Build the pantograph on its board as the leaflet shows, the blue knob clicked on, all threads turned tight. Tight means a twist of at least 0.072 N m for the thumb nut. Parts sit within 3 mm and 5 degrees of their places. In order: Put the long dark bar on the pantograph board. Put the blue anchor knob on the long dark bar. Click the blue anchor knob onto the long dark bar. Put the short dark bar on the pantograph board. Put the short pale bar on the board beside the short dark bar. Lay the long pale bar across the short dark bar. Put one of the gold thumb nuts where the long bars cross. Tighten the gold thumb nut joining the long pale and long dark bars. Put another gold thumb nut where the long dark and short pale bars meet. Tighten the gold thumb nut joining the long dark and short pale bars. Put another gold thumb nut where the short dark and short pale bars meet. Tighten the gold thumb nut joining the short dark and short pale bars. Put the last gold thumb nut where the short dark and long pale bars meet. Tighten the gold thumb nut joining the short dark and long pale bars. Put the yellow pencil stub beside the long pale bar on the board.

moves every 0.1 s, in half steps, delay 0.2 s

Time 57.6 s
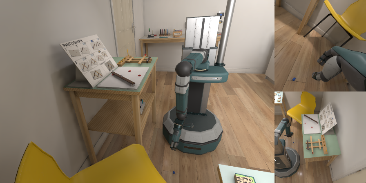C527 R556716443500600500440500420037t515520625i521573625m504573625e565575462

R500520500e500522500
R500520500e498522499
R500518500e498520499
R500518500e500518500
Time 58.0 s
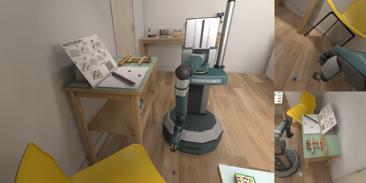C527 R556721443500600500440500420037t515520625i521573625m504573625e565580462

R500520500e498520499
R500522500e498524499
R500520500e500520500
R500520500e498520499
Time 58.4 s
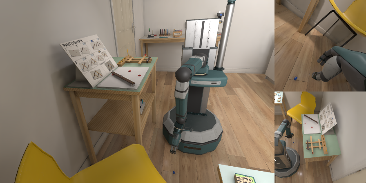C527 R556725443500600500440500420037t515520625i521573625m504573625e565584462

R500522500e498524499
R500522500e498524499
R500518500e500520500
R500516500e500518500
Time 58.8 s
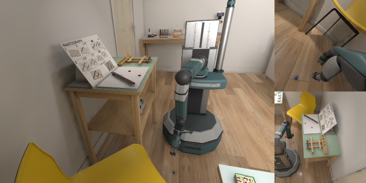C527 R556730443500600500440500420037t515520625i521573625m504573625e565589462

R500516500e500516500
R500516500e500516500
R500516500e500516500
R500514500e500516500
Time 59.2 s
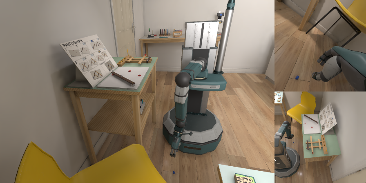C527 R556733443500600500440500420037t515520625i521573625m504573625e565592462

R500514500e500516500
R500514500e500516500
R500516500e500516500
R500514500e500516500
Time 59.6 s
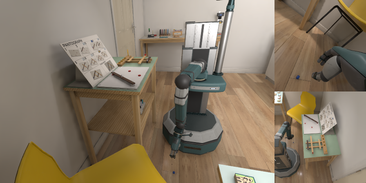C527 R556736443500600500440500420037t515520625i521573625m504573625e565596462

R500514500e500514500
R500514500e500514500
R500514500e500514500
R500514500e500514500
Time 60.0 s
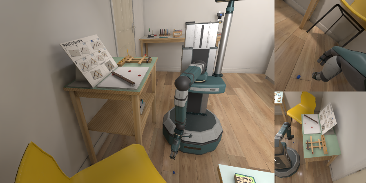C527 R556739443500600500440500420037t515520625i521573625m504573625e565599462

R500514500e500514500
R500512500e500514500
R500510500e500510500
R500508500e500508500
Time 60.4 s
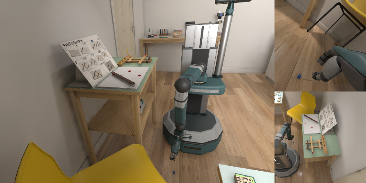C527 R556742443500600500440500420037t515520625i521573625m504573625e565601462

R500506500e501508498
R500506500e501506498
R500506500e500508500
R500506500e500508500
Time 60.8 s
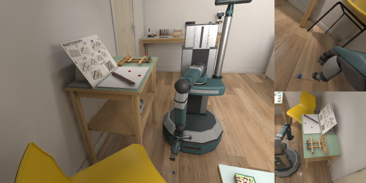C527 R556743443500600500440500420037t515520625i521573625m504573625e565603462

R500506500e500508500
R500506500e500508500
R500506500e500508500
R500506500e500508500
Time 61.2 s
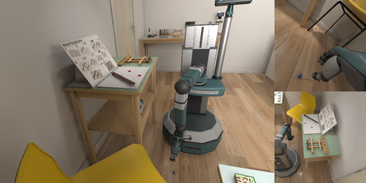C527 R556745443500600500440500420037t515520625i521573625m504573625e565604462

R500506500e501508498
R500506500e501508498
R500506500e500508500
R500510500e498510499
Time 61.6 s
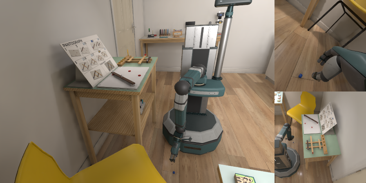C527 R556746443500600500440500420037t515520625i521573625m504573625e565606462

R500512500e500512500
R500512500e500512500
R500510500e500512500
R500512500e500512500
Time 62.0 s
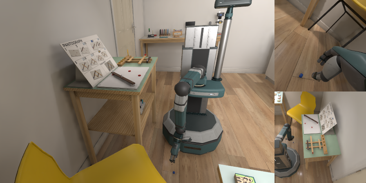C527 R556748443500600500440500420037t515520625i521573625m504573625e565608462

R500512500e501512498
R500510500e501512498
R500510500e500510500
R500510500e500512500
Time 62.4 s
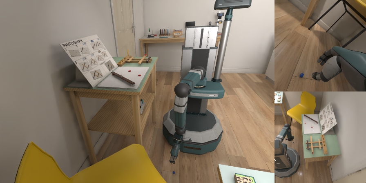C527 R556751443500600500440500420037t515520625i521573625m504573625e565610462

R500510500e500512500
R500510500e500510500
R500510500e500512500
R500510500e500510500
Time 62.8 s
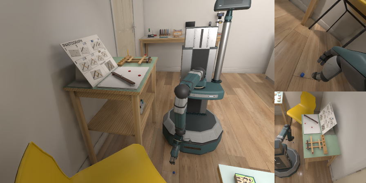C527 R556753443500600500440500420037t515520625i521573625m504573625e565612462

R500510500e500510500
R500508500e501510498
R500508500e501510498
R500508500e500510500
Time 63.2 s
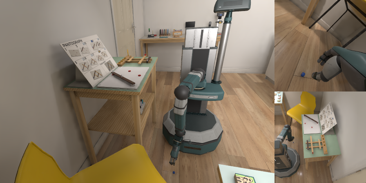C527 R556755443500600500440500420037t515520625i521573625m504573625e565615462

R500508500e500510500
R500508500e500510500
R500508500e500510500
R500508500e500508500
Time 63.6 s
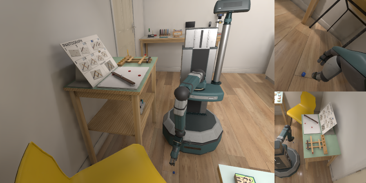C527 R556757443500600500440500420037t515520625i521573625m504573625e565616462

R500508500e500508500
R500508500e501508498
R500506500e501508498
R500506500e500508500
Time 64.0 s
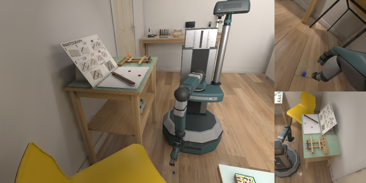C527 R556759443500600500440500420037t515520625i521573625m504573625e565618462

R500508500e500508500
R500510500e500510500
R500508500e500510500
R500506500e500508500
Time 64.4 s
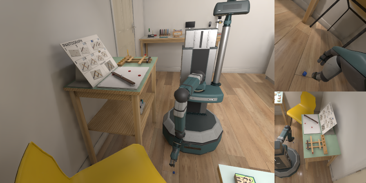C527 R556760443500600500440500420037t515520625i521573625m504573625e565620462

R500506500e500508500
R500508500e501508498
R500508500e501510498
R500508500e500508500
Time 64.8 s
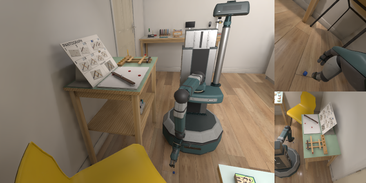C527 R556762443500600500440500420037t515520625i521573625m504573625e565621462

R500508500e500508500
R500508500e500508500
hold
hold
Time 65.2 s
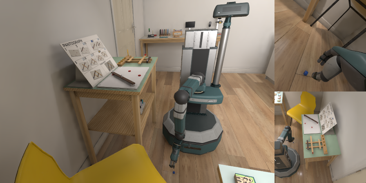C527 R556763443500600500440500420037t515520625i521573625m504573625e565623462

hold
Rt500499500i500502501
Rt500492501i499510502m500490495
Rt500481501i497521501m501475477
Rt500472499i495528498m502473462
Rt500474497i495523496m503481458
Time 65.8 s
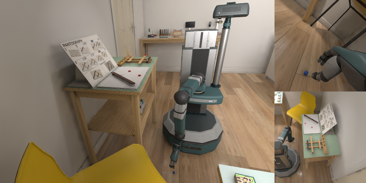C527 R556764443500600500440500420041t515517625i521578627m504568623e565623462

Rm502493473
Rm500500487
Ri499502500m500500495
Rm500500496
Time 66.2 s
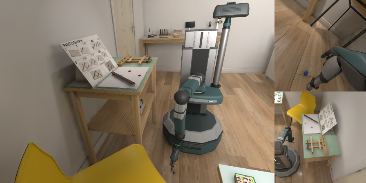C527 R556764443500600500440500420070t515489623i516604624m506543579e565623462

Rt500506502i500494502
R500514500t500518502i500482502m500500499
R498532499t500517501
R498542499t500512500i500488500
